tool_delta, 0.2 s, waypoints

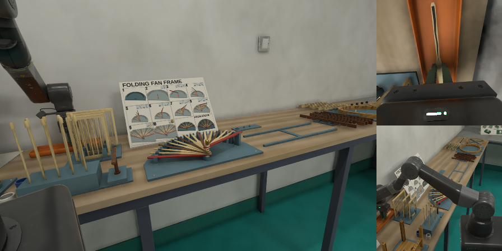R -511 258 711, 0 100 0, -37 0 93, 13. Base. Camera 266, -2 27 96, 100 6 0

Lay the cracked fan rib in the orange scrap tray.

R500500500500500500515
